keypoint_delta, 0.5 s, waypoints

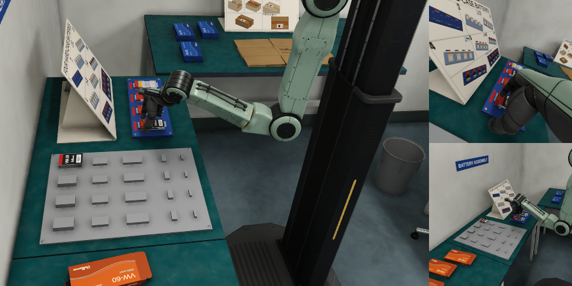R -155 849 1253, -31 95 -4, -20 -3 98, 41, tips 20 15 149, 20 97 150, 8 52 89, -13 48 80. Base. Camera 911, 6 59 81, 100 -9 0

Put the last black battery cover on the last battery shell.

R480500415504500502505502493t500499500i499500500m500499500r500500500 B500500500
